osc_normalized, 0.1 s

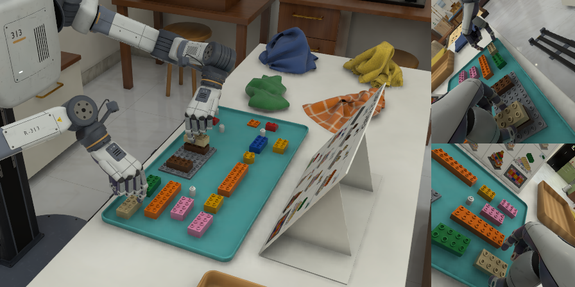R 521 -191 52, 0 0 -100, 100 -4 0, 30, tips 15 15 125, 15 78 126, 6 44 74, -10 40 66, -22 39 60. L 560 105 58, 1 0 -100, 6 100 0, 15, tips 17 -26 124, 17 -66 125, 7 -45 63, -11 -43 56, -22 -42 51. Camera 1073 -1005 800, -32 78 -53, 92 39 2

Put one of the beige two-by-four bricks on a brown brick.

[0.000, 0.000, 0.000, 0.000, 0.000, 0.000, 0.35, 0.000, 0.000, 0.000, 0.000, 0.000, 0.000, 0.000, 0.000, 0.000, 0.000, 0.000, 0.000, 0.000, 0.000, 0.000, 0.000, -0.004, -0.006, 0.000, 0.000, 0.000, 1.00, 0.000, 0.000, 0.000, 0.000, 0.000, 0.000, 0.000, 0.000, 0.000, 0.000, 0.000, 0.000, 0.000, 0.000, 0.000]
